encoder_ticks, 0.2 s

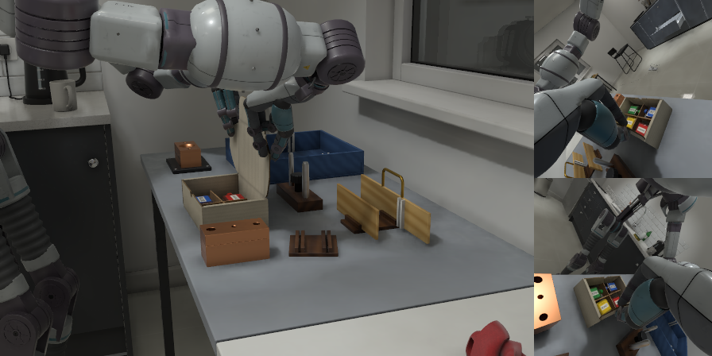R joints 76 39 -72 64 119 -104 -127, 670 -239 175, -8 30 -95, -85 48 23, 0, tips 21 44 153, 25 66 155, 9 56 78. L joints 44 33 -40 104 87 -72 -66, 574 8 168, 14 -29 -95, 28 93 -24, 0, tips 21 -47 152, 25 -71 154, 9 -56 79. Torso joints 551. Base. Camera 747 -1378 440, -7 96 -27, 100 6 -3
2912,2489,1231,2775,3405,863,602,0,21,44,153,25,66,155,9,56,78,2547,2424,1587,3236,3036,1230,1296,0,21,-47,152,25,-71,154,9,-56,79,551,0,0,2048

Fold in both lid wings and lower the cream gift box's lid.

2899,2507,1242,2799,3418,888,629,0,24,53,150,26,59,152,9,55,79,2531,2430,1591,3259,3013,1256,1333,0,23,-54,150,25,-64,152,9,-56,79,551,0,0,2048
